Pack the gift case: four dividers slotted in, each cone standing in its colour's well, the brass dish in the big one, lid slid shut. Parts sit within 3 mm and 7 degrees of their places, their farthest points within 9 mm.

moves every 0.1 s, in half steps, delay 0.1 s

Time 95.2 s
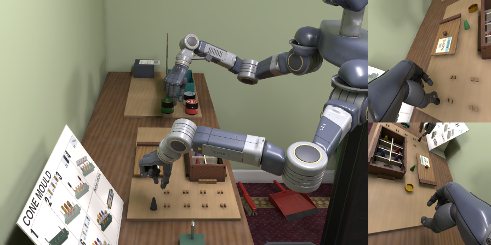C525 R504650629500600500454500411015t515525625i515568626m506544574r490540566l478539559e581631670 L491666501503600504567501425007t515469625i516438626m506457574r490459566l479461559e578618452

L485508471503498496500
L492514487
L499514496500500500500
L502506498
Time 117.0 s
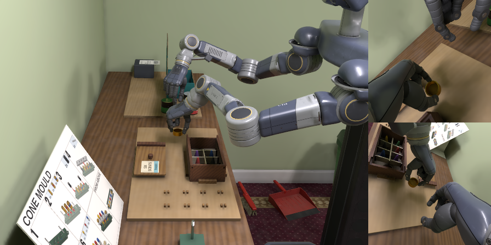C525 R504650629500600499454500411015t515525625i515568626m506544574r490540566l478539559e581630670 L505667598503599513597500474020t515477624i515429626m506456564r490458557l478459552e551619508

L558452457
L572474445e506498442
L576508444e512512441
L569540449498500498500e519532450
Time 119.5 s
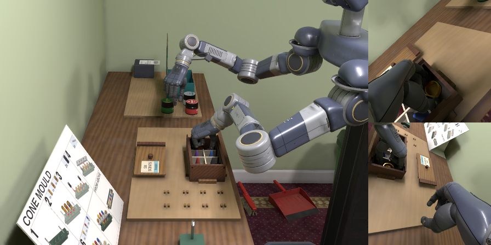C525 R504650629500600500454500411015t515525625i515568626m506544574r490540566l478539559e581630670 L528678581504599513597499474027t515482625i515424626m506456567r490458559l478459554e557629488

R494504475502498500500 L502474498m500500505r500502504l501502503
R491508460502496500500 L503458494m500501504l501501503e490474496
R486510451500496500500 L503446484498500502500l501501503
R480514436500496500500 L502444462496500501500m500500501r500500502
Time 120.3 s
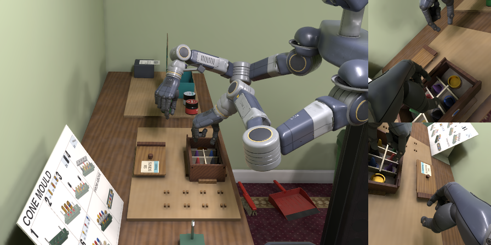C525 R496657605500600500459500409015t515525625i515568626m506544574r490540566l478539559e571631661 L528661564503600510597500474027t515482625i515424626m506457574r490460565l479461559e559620477

R470524402500492502500e451494439 L504478393494500501500e557488412
R470524402500494502500e452494435 L504480393494500501500e567484416
R470524402500494502500e455490432 L504478393494500501500e573484419
R471524406500492502500 L504476393496500501500e579484430
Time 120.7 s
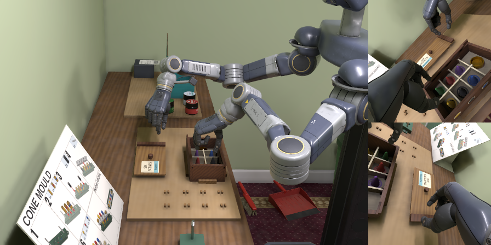C525 R489662584500600500464500407015t515525625i515568626m506544574r490540566l478539559e561629649 L529657541501600505597500474027t515482625i515424626m506457574r490460566l479461560e571617458

R474524412500494502500 L504478395496500501500e584486435
R478520427500494502500 L502480405494500501500e578488446
R484516449 L503484421e565490464
R489514468500498502500 L502486438496500499500
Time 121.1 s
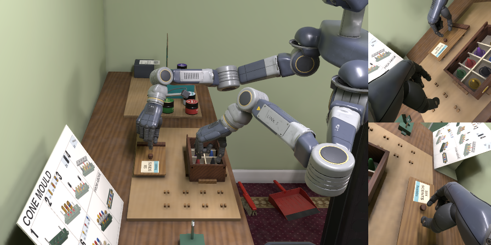C525 R483667566500600500469500405015t515525625i515568626m506544574r490540566l478539559e553627634 L529652519500600502597500474027t515482625i515424626m506457574r490460566l479461560e589614443

R496516485 L502488450
R499512496 L501492468498500502500
L502496486
hold
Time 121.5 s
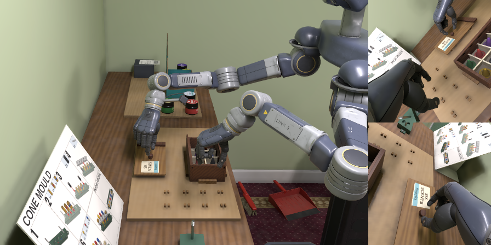C525 R481670563499600500470500405015t515525625i515568626m506544574r490540566l478539559e552627629 L529650509500600500597500474027t515482625i515424626m506457574r490460566l479461560e599613439

hold
hold
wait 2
R504498503 L501500504
hold
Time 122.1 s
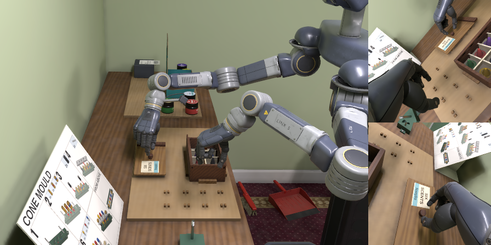C525 R481670563499600500470500405015t515525625i515568626m506544574r490540566l478539559e552627629 L529650509500600500597500474027t515482625i515424626m506457574r490460566l479461560e599613439

hold
hold
R502510502
R502520502500498498500
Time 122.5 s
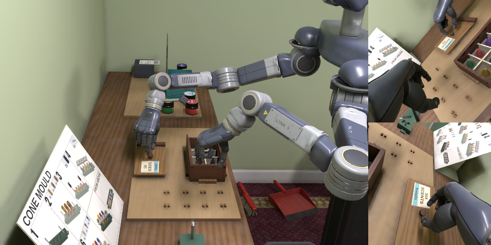C525 R482670563499600500470500405015t515525625i515568626m506544574r490540566l478539559e552627630 L529651510500600500597500474027t515482625i515424626m506457574r490460566l479461560e599613439

R504522503
R504516501
R502510500
R502506500
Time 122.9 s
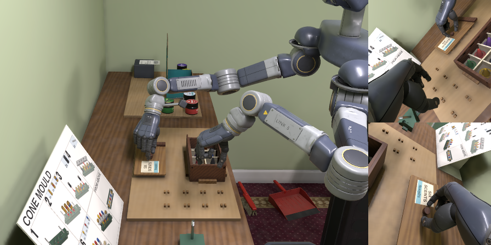C525 R482675563500600500470500404015t515525625i515568626m506544574r490540566l478539559e552629629 L529651510500600500597500474027t515482625i515424626m506457574r490460566l479461560e599613439

hold
R502500502
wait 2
Rt500506500i500494500
Ri500493500
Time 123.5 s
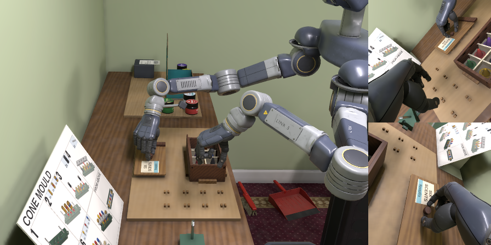C525 R482676563500600500470500404015t515525625i515568626m506544574r490540566l478539559e552629628 L529651510500600500597500474027t515482625i515424626m506457574r490460566l479461560e599613439

Rt500506500i500493500
Rt500505500i501492500
Rt500503500i500497499
Rt500506498i501493497m500500499
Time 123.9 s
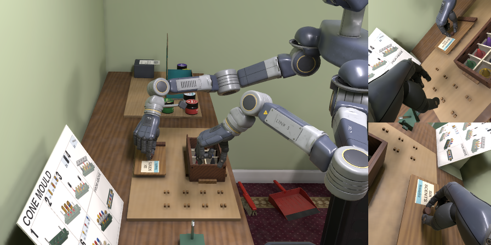C525 R482676563500600500470500404006t515531625i516561627m506544574r490540566l478539559e552629628 L529651510500600500597500474027t515482625i515424626m506457574r490460566l479461560e599613439

Rt501511496i502488495m500500497r500500497l501500498
Rt501515495i502485495
Rm500500497r500500497l501501497
R502492500m500500497r500500497
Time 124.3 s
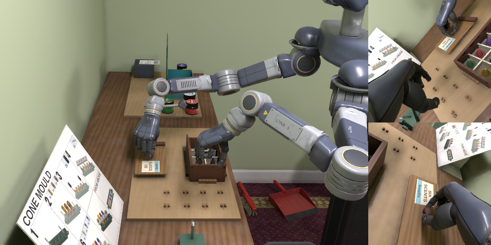C525 R482676563500600500470500404005t515532624i516559625m506544572r490540564l479539558e552629628 L529651510500600500597500474027t515482625i515424626m506457574r490460566l479461560e599613439

R502486500m500500497r500500497l501500498
R502478500t502515495m500500497r500500497l500500498
R504474503
R504480503m500500497r500500497l500500498
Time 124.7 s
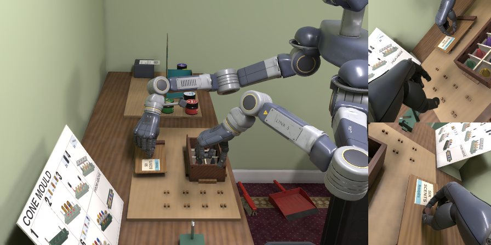C525 R482674563500600500471500404005t515532624i516559626m506544569r490540561l479540555e552628628 L529651510500600500597500474027t515482625i515424626m506457574r490460566l479461560e599613439

hold
Rm500500497r500501498l500501498
hold
R502496500m500500497r499501499l500501498
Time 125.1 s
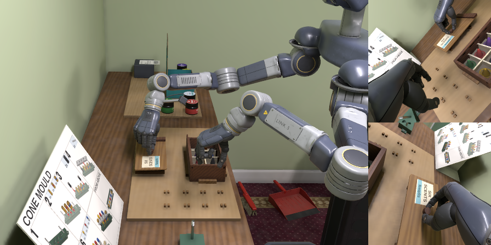C525 R482671563500600500470500404005t515532624i516559626m506544566r491540558l479540553e552628629 L529651510500600500597500474027t515482625i515424626m506457574r490460566l479461560e599613439

R502482500
R504466503m500501498r499501499l500501499
R509456510
R517454521
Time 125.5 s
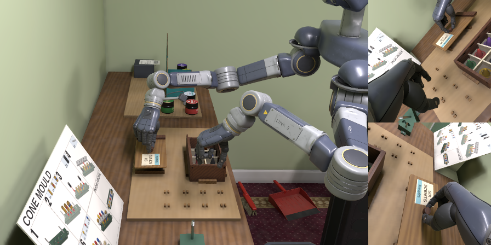C525 R482668563500600500471500404005t515532624i516559626m506545563r490541557l478541551e551626629 L529651510500600500597500474027t515482625i515424626m506457574r490460566l479461560e599613439

R535466544r500502499e519504554
R554480566e534518575
R566492578500500500500e547530581
R568494580e554532576
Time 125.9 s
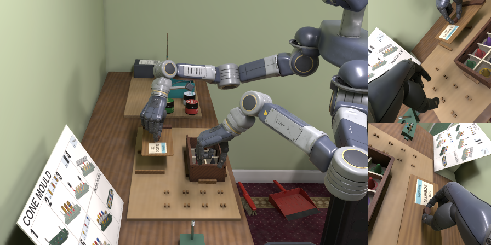C525 R489661572499600500470500404005t515532624i516559626m506546563r490543556l478542551e555627640 L529651509500600500597500474027t515482625i515424626m506457574r490460566l479461560e599613439

R567494582500500500500e559530569
R567494582e562528563
R567496582e565526558
R567496582e568524552
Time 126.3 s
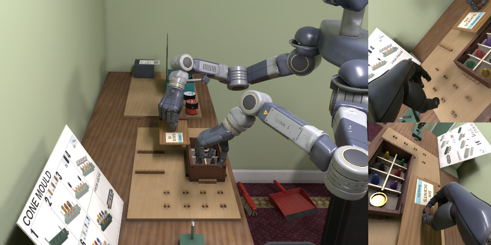C525 R503660589498600500470500405005t515532624i516559626m506546563r490543556l478542551e568634656 L529650510500600500597500474027t515482625i515424626m506457574r490460566l479461560e599613439

R567494582500500500500e571522547
R568494580e572522541
R562496575e568518532
R555500568e561516524
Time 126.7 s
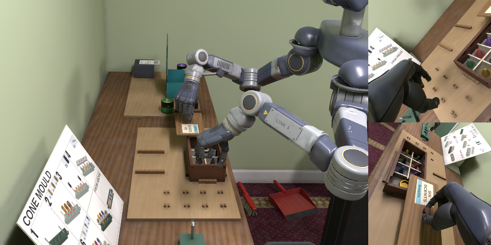C525 R517659607497600500470499405005t515532624i516559626m506546563r490543556l478542551e584640666 L529651510500600500597500474027t515482625i515424626m506457574r490460566l479461560e599613439

R540510549e549518512
R526520529e534516504
R512526512e521514497
R504524503500500500500e511512496 L502500500
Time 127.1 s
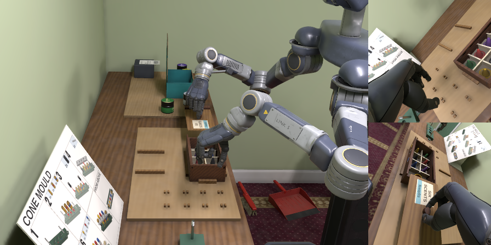C525 R526661618498600500470499405005t515532624i516559626m506546563r490543556l478542551e596643669 L529650510500600500597500474027t515482625i515424626m506457574r490460566l479461560e599613439

R501516496
R501508492
R503502492
hold
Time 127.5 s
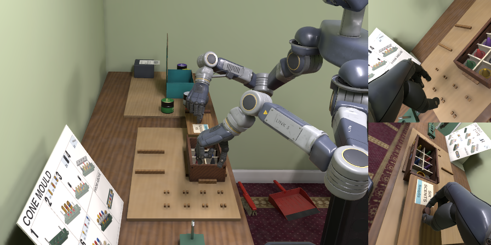C525 R526665618498600500470499405005t515532624i516559626m506546563r490543556l478542551e597646669 L529651510500600500597500474027t515482625i515424626m506457574r490460566l479461560e599613439

hold
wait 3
R500498498
hold
hold
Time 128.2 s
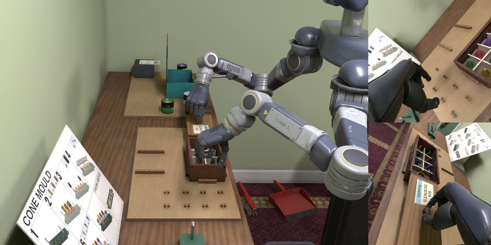C525 R526665617498600500470499405005t515532624i516559626m506546563r490543556l478542551e597646668 L529650510500600500597500474027t515482625i515424626m506457574r490460566l479461560e599613439

hold
R503498496
R503498492500502500500
R504498489
R502500488
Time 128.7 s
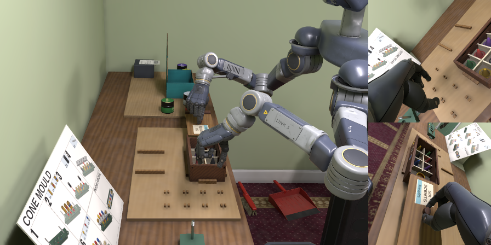C525 R527665616498600500469499405005t515532624i516559626m506546563r490543556l478542551e597646668 L529651510500600500597500474027t515482625i515424626m506457574r490460566l479461560e599613439

R502500486
R502500486
R502502486
R502504488
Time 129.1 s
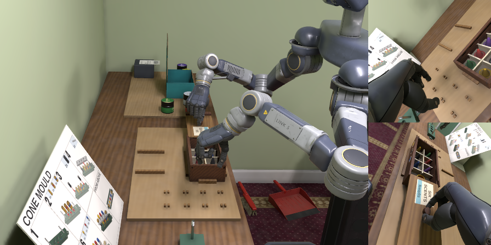C525 R527665613498600500469499405005t515532624i516559626m506546563r490543556l478542551e596646667 L529651510500600500597500474027t515482625i515424626m506457574r490460566l479461560e599613439

R503502492
hold
hold
hold
R501498496
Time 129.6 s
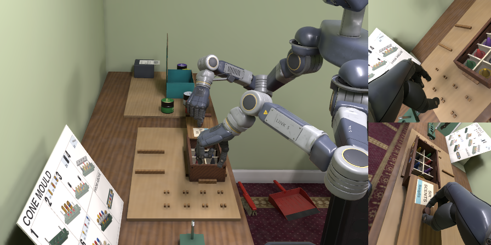C525 R527666612498600500469499405005t515532624i516559626m506546563r490543556l478542551e596647667 L529651510500600500597500474027t515482625i515424626m506457574r490460566l479461560e599613439

R502498490502498500500
R502498486
R503498484
R502498476
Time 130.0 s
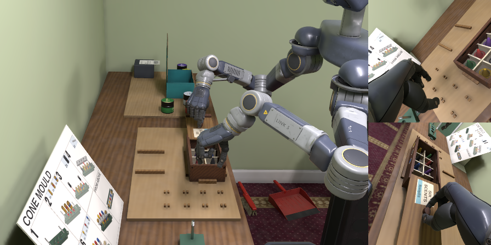C525 R527666610498600501470500405005t515532624i516559626m506546563r490543556l478542551e595647666 L529651510500600500597500474027t515482625i515424626m506457574r490460566l479461560e599613439

R503498468
R504498454e479496492
R504498440
R506498426
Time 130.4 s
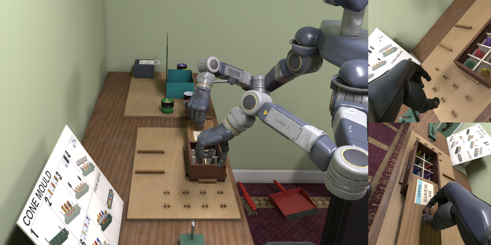C525 R527666603498600501470500405005t515532624i516559626m506546563r490543556l478542551e592647665 L529651510500600500597500474027t515482625i515424626m506457574r490460566l479461560e599613439

R506498416t501510497i502490497
R507500412t500508498i501493498
R507500412500500500500t500507498i501494498m500499501r500500501e451492467
R506498416m500499502r500499501l501499501e453490468
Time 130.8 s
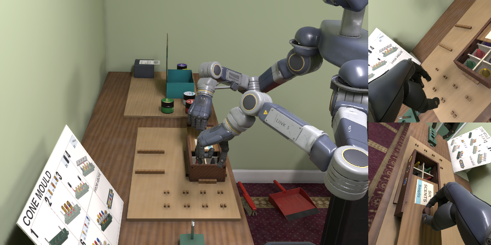C525 R528666585498600501470500405006t515531624i516559626m506546563r490543556l478542551e584647659 L529651510500600500597500474027t515482625i515424626m506457574r490460566l479461560e599613439

R505498424e455492464
R505498436r500499501e465494468
R505498448e472494473
R504498464t501509498i501492498
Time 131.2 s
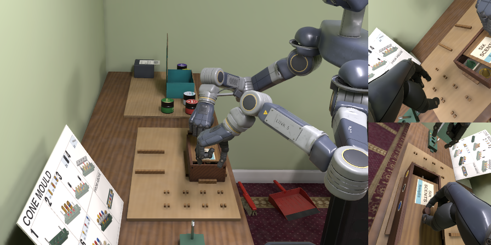C525 R528666568499600501470501405006t515531624i516560626m506545564r490542557l479541552e574645652 L529651510500600500597500474027t515482625i515424626m506457574r490460566l479461560e599613439

R504500478t501510497i502490497m500500499r500501499
R502500488t501512497i502489497l500501499
R501498492t501513496i502488496
R503498496t501514495i502487495
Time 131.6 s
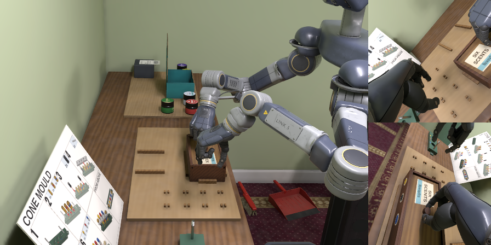C525 R529666562498600501470500405005t515532624i516559626m506545564r490543557l479541552e571644649 L529651510500600500597500474027t515482625i515424626m506457574r490460566l479461560e599613439

Rt502516495i502487495m500501499r500500499
hold
Rt502515496
Rt501511497i501490497
Rt500504499i500497499
R502500500t500499500i500501500
Rt500498500i500502500
Rt500497500i500503500
